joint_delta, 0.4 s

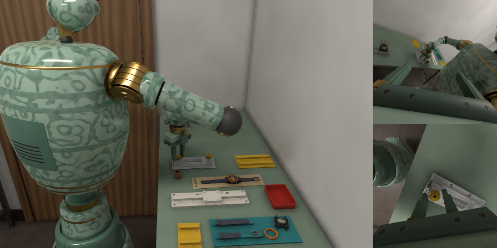R joints 47 62 -75 128 84 -97 -155, 312 -256 844, 0 0 -100, 94 -33 0, 35. L joints 37 64 -7 118 -68 94 -55, 350 212 1220, -12 -95 -30, -92 -1 39, 110. Torso joints 360. Base. Camera -622 -736 1499, 82 38 -43, 43 -90 0

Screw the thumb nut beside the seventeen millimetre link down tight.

R500499500499501500496481
